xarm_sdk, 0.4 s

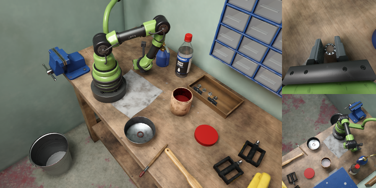R 136 194 27, -25 74 -63, 94 33 0, 28. Camera 233 -723 795, -6 67 -74, 100 10 0
arm.set_servo_cartesian([136.3, 194.3, 27.1, 179.9, -51.1, 109.2])
arm.set_gripper_position(249)

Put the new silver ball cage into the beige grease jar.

arm.set_servo_cartesian([169.8, 147.4, 82.9, 184.5, -47.1, 100.1])
arm.set_gripper_position(0)
